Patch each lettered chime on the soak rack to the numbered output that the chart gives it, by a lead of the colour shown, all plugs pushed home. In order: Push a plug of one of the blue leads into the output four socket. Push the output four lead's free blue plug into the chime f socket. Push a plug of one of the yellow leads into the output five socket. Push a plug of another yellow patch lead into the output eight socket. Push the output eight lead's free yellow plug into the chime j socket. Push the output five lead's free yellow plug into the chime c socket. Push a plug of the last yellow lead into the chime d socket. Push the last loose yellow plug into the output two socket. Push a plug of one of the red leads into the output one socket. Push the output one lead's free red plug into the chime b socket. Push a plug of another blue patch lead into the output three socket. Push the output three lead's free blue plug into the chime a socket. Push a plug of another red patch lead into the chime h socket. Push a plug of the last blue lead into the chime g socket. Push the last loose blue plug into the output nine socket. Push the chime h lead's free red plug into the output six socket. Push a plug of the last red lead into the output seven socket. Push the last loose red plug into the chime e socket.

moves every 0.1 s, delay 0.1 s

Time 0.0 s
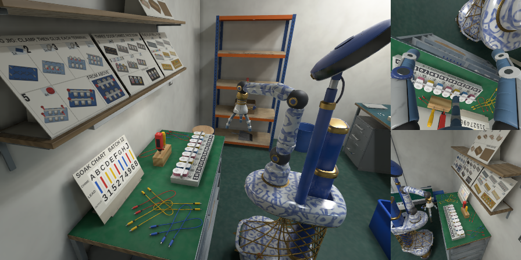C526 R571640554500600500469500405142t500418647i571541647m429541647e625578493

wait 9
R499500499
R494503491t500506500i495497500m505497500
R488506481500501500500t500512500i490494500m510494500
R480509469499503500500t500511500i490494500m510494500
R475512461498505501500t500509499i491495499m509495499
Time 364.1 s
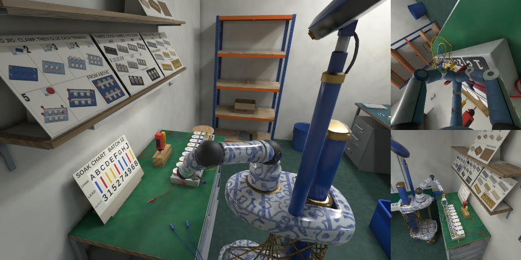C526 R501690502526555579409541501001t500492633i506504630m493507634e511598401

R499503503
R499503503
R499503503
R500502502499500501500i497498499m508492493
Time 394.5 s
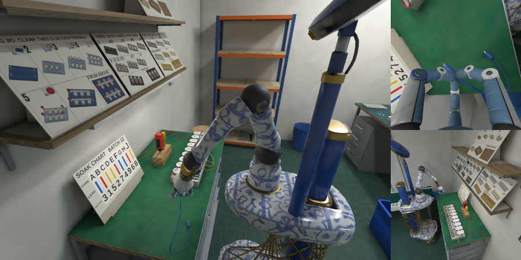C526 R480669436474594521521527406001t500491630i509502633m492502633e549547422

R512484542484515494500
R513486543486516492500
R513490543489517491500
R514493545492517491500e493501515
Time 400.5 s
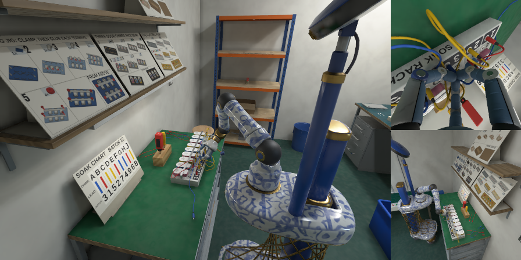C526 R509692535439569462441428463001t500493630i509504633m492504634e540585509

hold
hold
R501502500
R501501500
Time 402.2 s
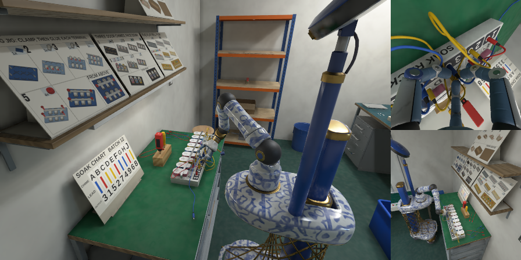C526 R510693535439570462441428463020t500482633i516509633m484509632e540585509

R503495501
R508487504
R510474500
R506462490500500499500
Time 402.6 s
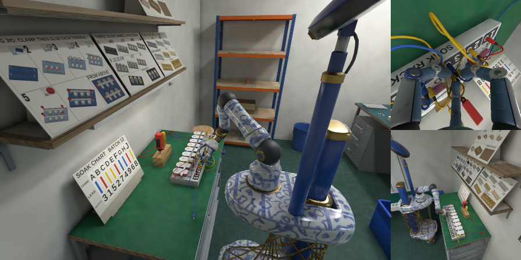C526 R512687536439570462441428463020t500482633i516509632m484509633e542581508

R498458476499499497500e498463470
R488464464499499496500e493464463
R480472455498498494500
R476478450498497492500
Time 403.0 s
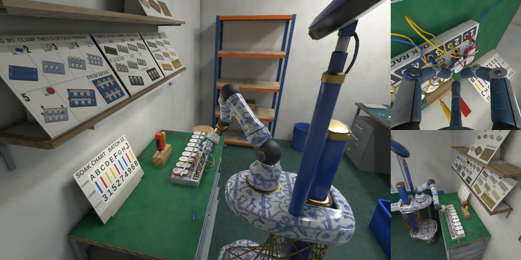C526 R508672523443573462437432463020t500482633i516509632m484509633e541565493

R476484448498497491500m500499500
R475488448498498491500
R475491448498498491500
R475493448498497491500e495486464
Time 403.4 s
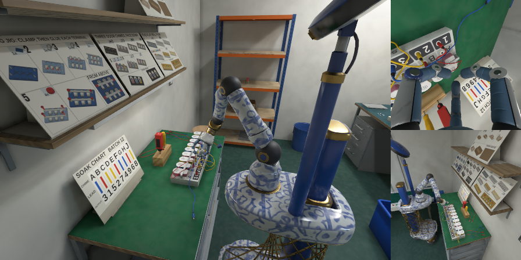C526 R500667504453578459431438463020t500482633i516509632m484509633e539555476

R475495448498497492500e494489466
R475496447498498492500
R475497448498498491500
R475498448498498491500
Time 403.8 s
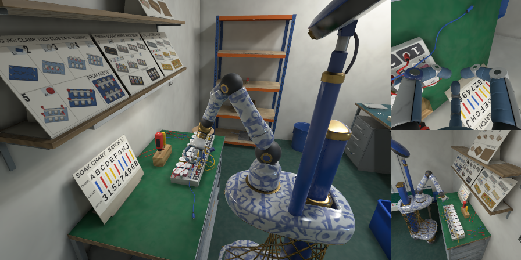C526 R490666482464582456425446462020t500482633i516509632m484509633e538551463

R474500448498498491500
R475501448498498492500
R475503448499498492500
R475504449499498492500e485507475
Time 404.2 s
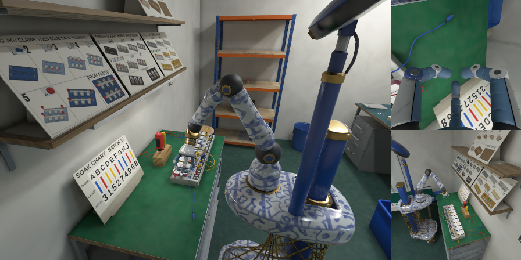C526 R479666460476585453419455461020t500482633i516509632m484509633e534552453

R475506448498498492500e482511475
R476507448498498492500
R476510449498498492500
R475513450498498492500
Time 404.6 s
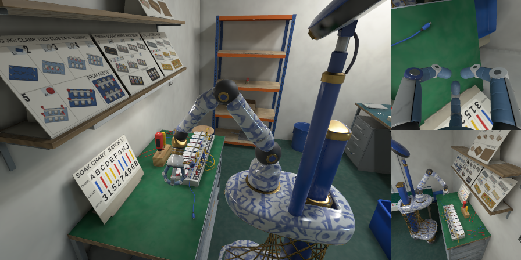C526 R469669439488586451416465459020t500482633i516509632m484509633e526557443

R476518451498498493500
R477523452499499494500
R480527458499499496500e477528479
R484529466499500498500
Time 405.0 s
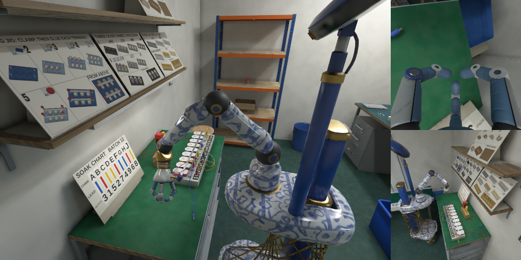C526 R460677418499586449413474458020t500482633i516509632m484509633e516568434

R489524478
R495512490
hold
hold
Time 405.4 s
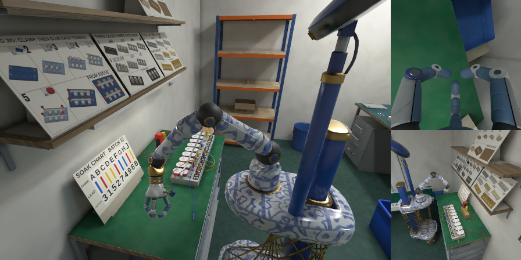C526 R456685410500586449413475458020t500482633i516509632m484509633e512573432

hold
hold
hold
R499500501
hold
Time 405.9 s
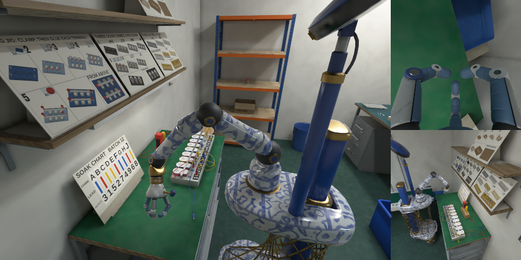C526 R456685410499586449413474458020t500482633i516509632m484509633e512573432

R500500501
hold
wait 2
B497496500
B492488500
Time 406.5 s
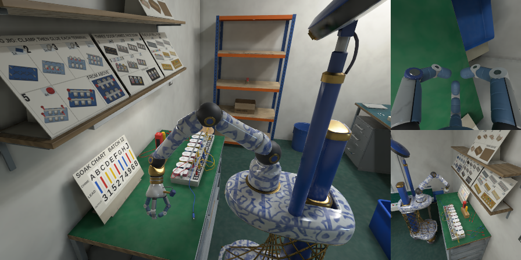C526 R456685411499586449413474458020t500482633i516509632m484509633e513573432

B485480500
B480472500
B475466500
B472461501
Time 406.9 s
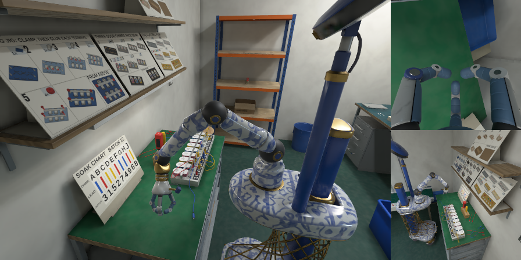C526 R465685418499586449413474458020t500482633i516509632m484509633e523573441

B470459500
B470457500
B471459500
B473462501
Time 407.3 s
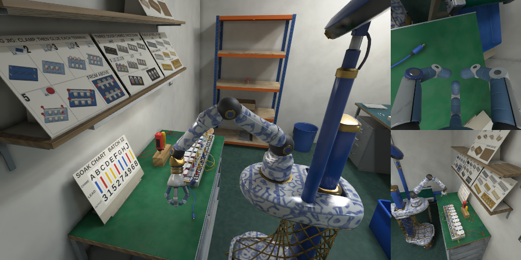C526 R481685431499586449413474458020t500482633i516509632m484509633e539573454

B476468500
B481474500
B487482500
B493490500
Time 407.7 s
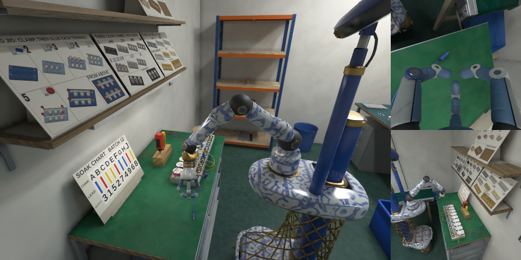C526 R493685441499586448413474458020t500482633i516509632m484509633e550573463

hold
hold
hold
hold
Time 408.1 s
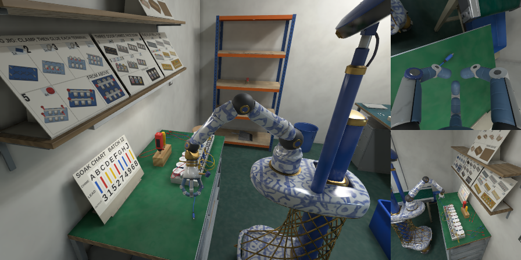C526 R494685442499586449413474458020t500482633i516509632m484509633e551573464

R499508499
R498515499
R498513499
R499507500
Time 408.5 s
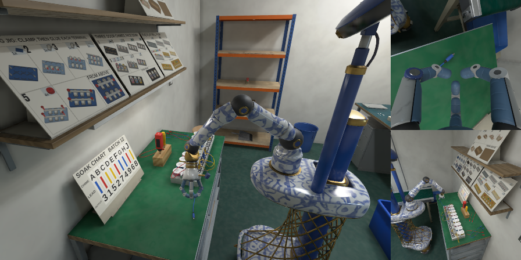C526 R494689442500586449413474458020t500482633i516509632m484509633e549576464

hold
hold
hold
hold
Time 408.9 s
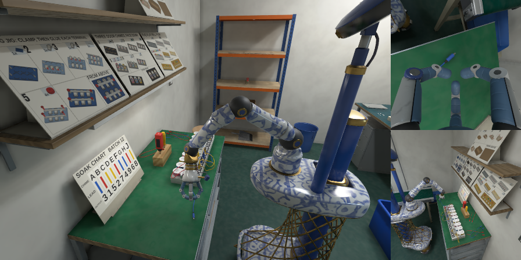C526 R493690442499586449413474458020t500482633i516509632m484509633e548576464

hold
R501500500
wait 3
R503511495500498500500
R506522491500495500500
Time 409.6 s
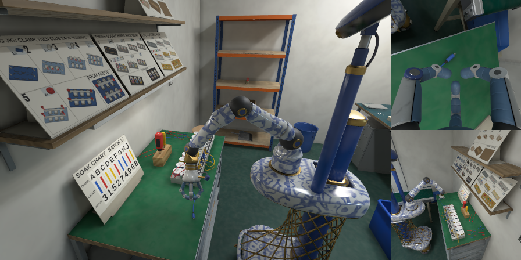C526 R494691441500586448414474457020t500482633i516509632m484509633e548577464

R507529489500493500500
R506528490500494500500
R504525493500495500500
R502520496500497500500
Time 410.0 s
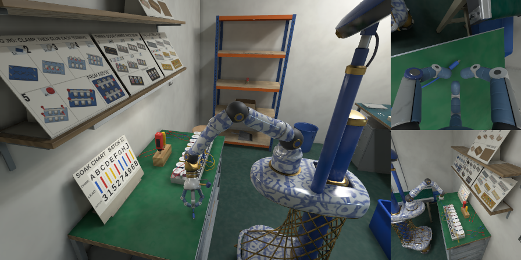C526 R497701437504586449417474450020t500482633i516509632m484509633e544585462

R501515499
R501512500
R500510500e497508497
R500509500
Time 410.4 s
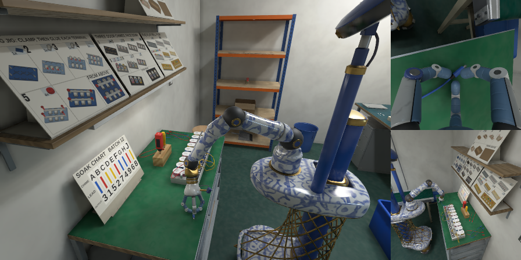C526 R497708437505586449418474449020t500482633i516509632m484509633e542589462

hold
R500505500m500500501
hold
hold
Rt500504501i496498500m503497501
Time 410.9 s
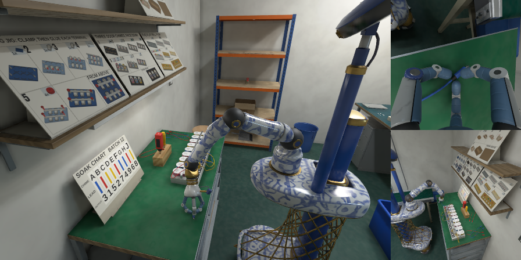C526 R497708437505586449418475449019t500483632i516509632m485510632e542589462

hold
hold
Rt500504500i496498500m504496500
Rt500504500i500500501
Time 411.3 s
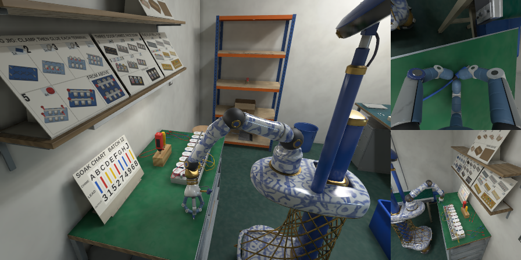C526 R497709437505586449418475449012t500486632i513507632m489508633e542589462

Rt500504500m504496500
Rt500504500i500501500m499499500
Rt500504501
Rt500504501m498500500
